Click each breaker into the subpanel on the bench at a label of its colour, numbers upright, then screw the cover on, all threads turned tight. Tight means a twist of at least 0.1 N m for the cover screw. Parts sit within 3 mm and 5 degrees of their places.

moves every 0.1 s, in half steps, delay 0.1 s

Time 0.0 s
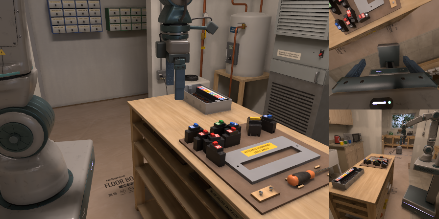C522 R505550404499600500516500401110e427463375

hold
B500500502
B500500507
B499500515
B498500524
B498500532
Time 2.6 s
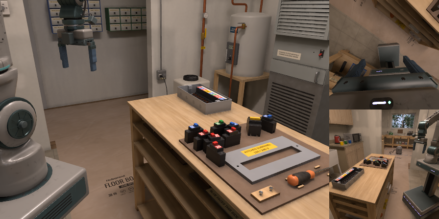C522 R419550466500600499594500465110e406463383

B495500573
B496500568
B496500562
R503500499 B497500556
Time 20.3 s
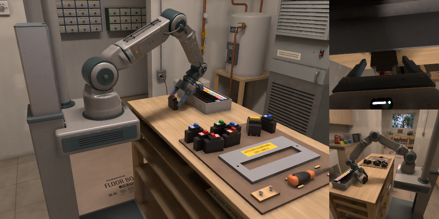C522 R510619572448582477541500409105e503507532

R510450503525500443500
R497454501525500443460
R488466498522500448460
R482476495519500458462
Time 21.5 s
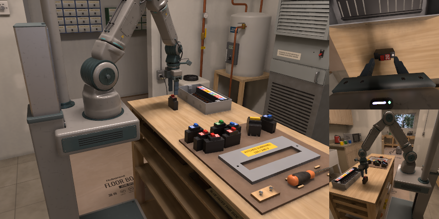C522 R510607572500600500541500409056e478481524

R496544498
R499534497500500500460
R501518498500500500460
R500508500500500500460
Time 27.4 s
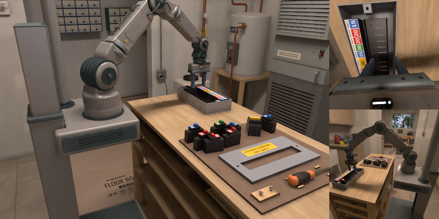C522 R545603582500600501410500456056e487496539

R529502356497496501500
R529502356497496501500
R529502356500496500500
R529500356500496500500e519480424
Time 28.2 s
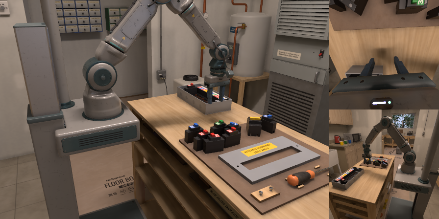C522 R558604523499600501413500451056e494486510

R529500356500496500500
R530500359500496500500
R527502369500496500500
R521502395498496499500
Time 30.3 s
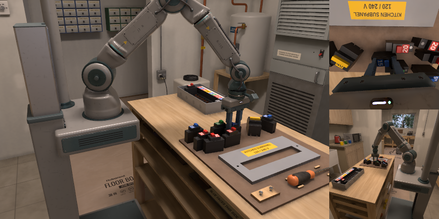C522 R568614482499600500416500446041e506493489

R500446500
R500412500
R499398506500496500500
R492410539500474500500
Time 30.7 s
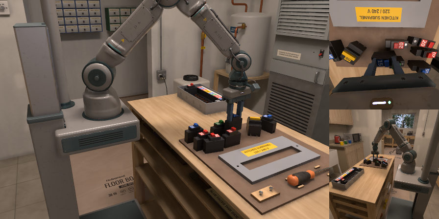C522 R568602482500600500416500446041e502488489

R484438575500448500500e460468510
R478470611500426500500
R475490628500414500500
R474502639500408500500
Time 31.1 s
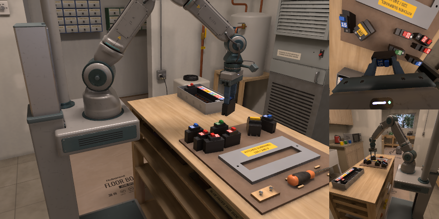C522 R564591499500600500443500418041e493481491

R472504642500406500500
R471502639500406500500
R472500638500408500500
R472500638500408500500
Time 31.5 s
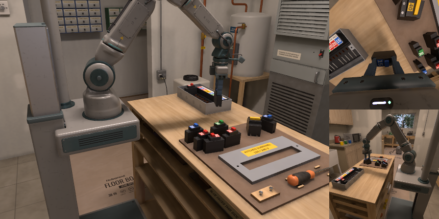C522 R558592527499600500506500400041e492481498

R473502640501408498500
R473502640501408498500
R471502639500408500500
R472502638500406500500
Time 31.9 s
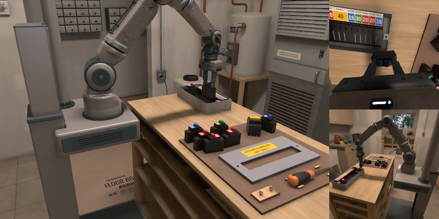C522 R551592559500600500571500430041e495486509

R472502638502406501500
R472500638503408499500e529548550
R472500638501408498500
R474500634501410498500
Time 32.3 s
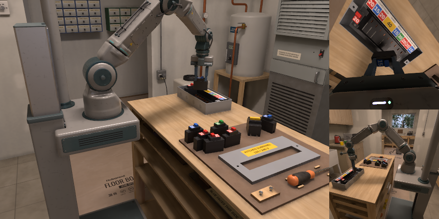C522 R545593587499600500599501489041e501496520

R476502626500416500500
R480502599500432500500
R485502569501452498500
R492498535503474499500
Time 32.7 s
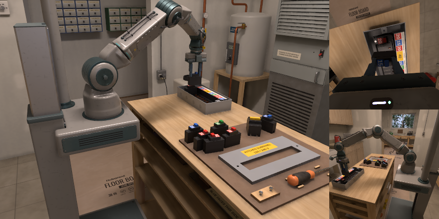C522 R541593606499600500594501534041e503505531

R498498512
hold
hold
R501524498
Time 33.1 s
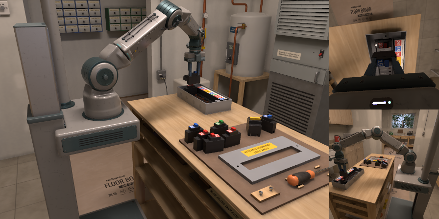C522 R540593609499600501591500541041e503508533

R501550498
R500570500
R498566504
R497558505
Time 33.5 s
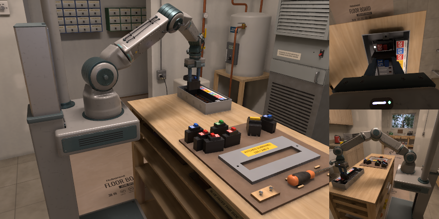C522 R540603609499600501591501541041e504511535

R498548504
R499540502
R500534500
R500530500
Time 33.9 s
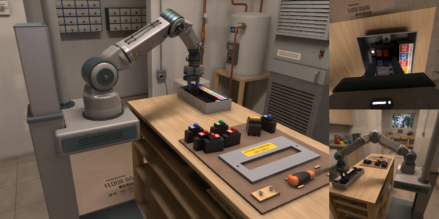C522 R540613610499600501591500541041e506516537

R501532498498500499500
R501534498
R501530498
R501514498
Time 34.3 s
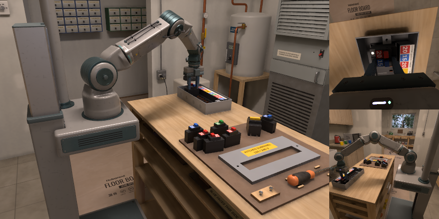C522 R540614610499600500591501541041e506518538

R502498496
R502494496
hold
hold
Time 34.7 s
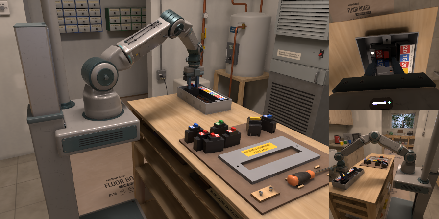C522 R540614610499600500591501541041e506517538

R501496498500500500515
R500498500
hold
R499498502
R500472500
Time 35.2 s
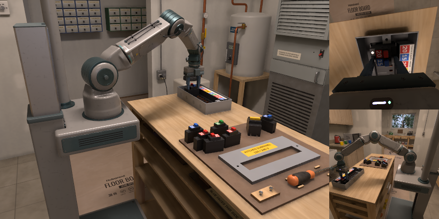C522 R540614610499600501591501541056e506517538

R500446488
R500444450
R502462405500502500500e500430425
R505482370e502426405
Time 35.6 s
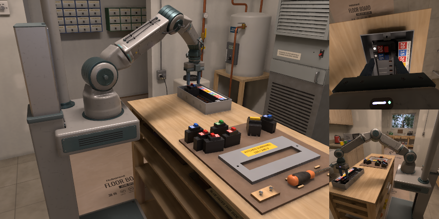C522 R540606607499600501591500541056e505511534

R503494358500504500500e497430402
R499502351498504499500e490438406
R501502352498504499500
R502502351499504502500
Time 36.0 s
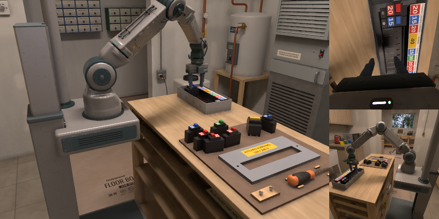C522 R541603579500600501592500539056e504496515

R502502351499504502500
R502502351
R501502352500504500500
R503502353
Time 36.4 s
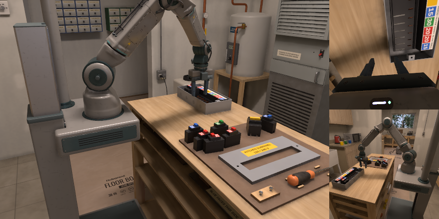C522 R542604549500600501593500537056e500487497

R504502352497504501500
R504500352497504501500
R502502351
R502502351500504500500
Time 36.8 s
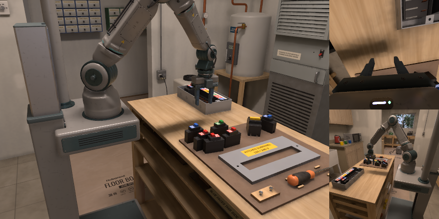C522 R543604519499600500594500534056e495482481

R501502352500504500500
R501500352498504499500
R501500352498504499500
R502502355499504502500
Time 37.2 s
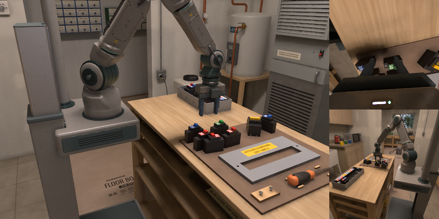C522 R544604489500600501595500531056e489480467

R503502362499504502500e478512431
R502502389
R499500422498502499500
R501500462
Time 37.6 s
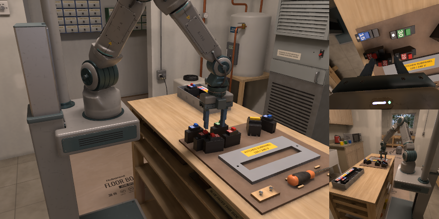C522 R545605462499600501596500529056e485482453

hold
hold
hold
hold
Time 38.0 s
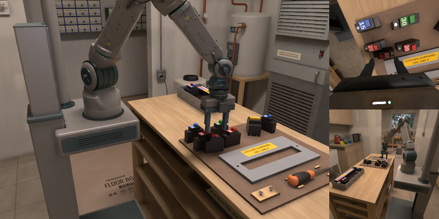C522 R545605457500600500596500529056e484482451

R498522504
R499544506500502500500
R500552504
R501540503500500500460
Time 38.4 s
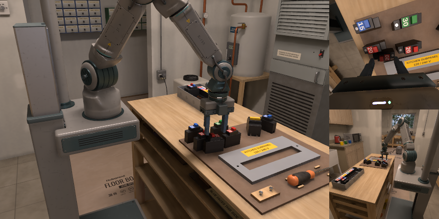C522 R545609458500600500596500528056e486484451

R498522499500500500460
R500506500500500500460
R500504500500500500490
R500500500500500500490
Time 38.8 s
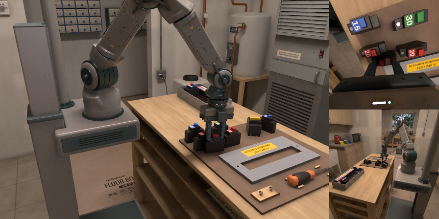C522 R545614458499600500596501528041e490487450

R500476500500500500490
R500446500
R499412502
R498398508500504500500
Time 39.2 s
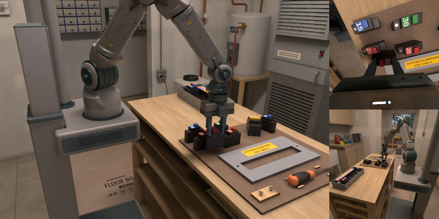C522 R545607458500600500596500528041e487484451

R500412541500524500500
R501440581502548501500
R502472617502568501500
R503490636500578500500
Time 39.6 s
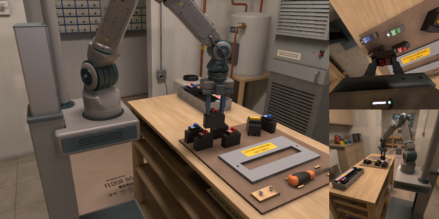C522 R545591468499600500600501506041e478476460

R502500642500582500500
R501502644502584501500
R500502641503586499500
R500502641502586501500
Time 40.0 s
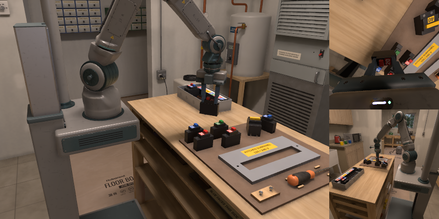C522 R544591497499600500587501450041e481474475

R501502644500584500500
R502502642500584500500
R502500642503586499500
R500500641503586499500
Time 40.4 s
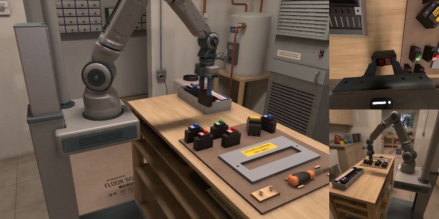C522 R544592526499600500544500410041e485476491

R502500642502584501500e521524578
R501502644502584501500e519530581
R502502642502586501500e515534586
R500502641500586500500e509538592
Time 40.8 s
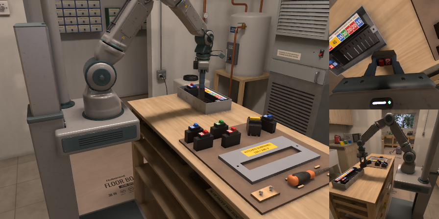C522 R544592555499600500486500401041e488480507

R500500641500584500500
R500500641502584501500
R500500637503582499500
R500502630500578500500
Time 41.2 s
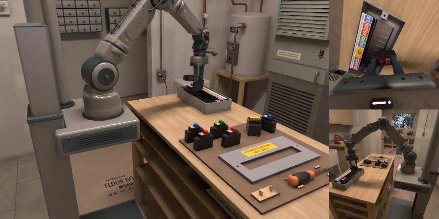C522 R543593584499600500433499426041e490489526

R500500605500562500500
R499500572500544500500
R501498535503524499500
hold
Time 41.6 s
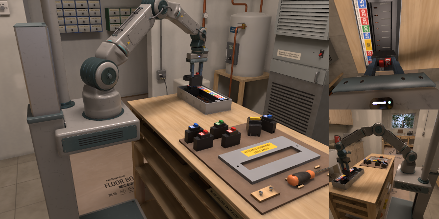C522 R543593603499600500410499457041e489500541

hold
hold
hold
hold
R500524500
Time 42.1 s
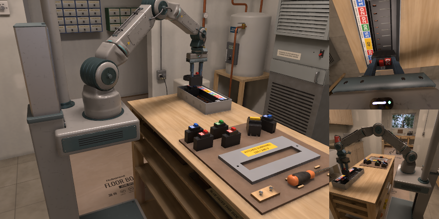C522 R543593603499600501409500459041e489501542

R499550502500502500500
R498570504
R499566506
R498558504
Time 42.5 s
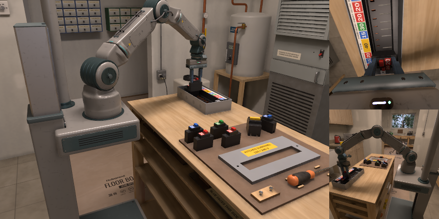C522 R543603604499600500409499460041e490504544

R498548504
R498540504
R499534502
R500532500
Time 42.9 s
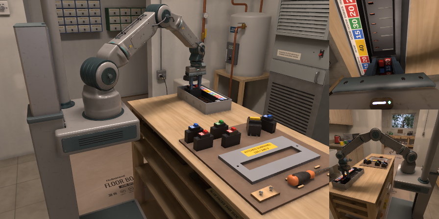C522 R542613605499600500409500460041e492509547

R500532500500500500500
R498534499
R498532499
R498516499
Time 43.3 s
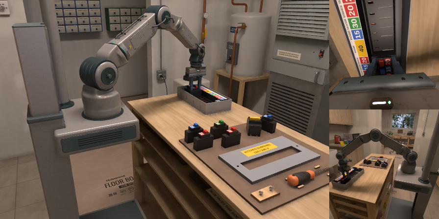C522 R542613605500600500409500460041e492511548

R498500499
R498496499
hold
hold
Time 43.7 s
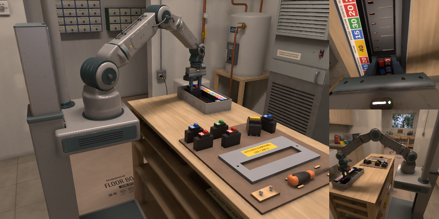C522 R542613605500600500409500460041e492510547

R498498499500500500515
R500500500
hold
R500496500
R501472498
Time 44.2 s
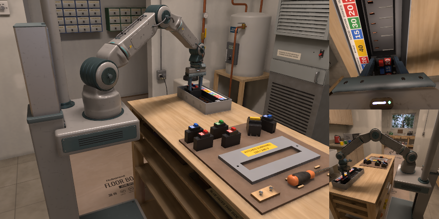C522 R542613605500600500409500460056e492510548

R503448490500498500500
R520446456500490500500
R539462416500480500500e519458440
R555484384500472500500e532462424
